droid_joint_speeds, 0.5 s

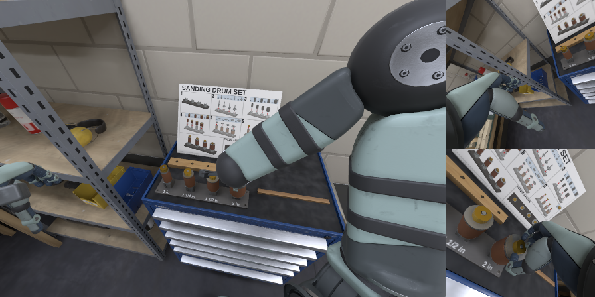R joints 157 9 33 137 53 -5 51, 409 -206 99, -1 0 -100, 75 -66 -1, 20, tips 14 17 91, 14 63 91, 5 37 61, -8 34 55. L joints 168 45 60 126 73 -23 -13, 398 200 272, 1 -1 -100, -100 0 -1, 81, tips 13 10 103, 18 -89 104, 3 -89 105, -11 -90 102. Torso joints 769. Base. Camera 129 -31 548, 67 -29 -68, -39 -92 0

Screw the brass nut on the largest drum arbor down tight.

[0.17, 1.11, -0.33, 0.10, -0.53, 0.39, -2.47, 0.75, 0.000, 0.000, 0.000, 0.000, 0.000, 0.000, 0.000, 0.000, 0.000, 0.000, 0.000, 0.000, 0.00, 0.01, 0.00, 0.00, 0.00, 0.00, 0.00, 0.00, 0.000, 0.000, 0.000, 0.000, 0.000, 0.000, 0.000, 0.000, 0.000, 0.000, 0.000, 0.000, 0.001, 0.000, 0.000, 0.000]
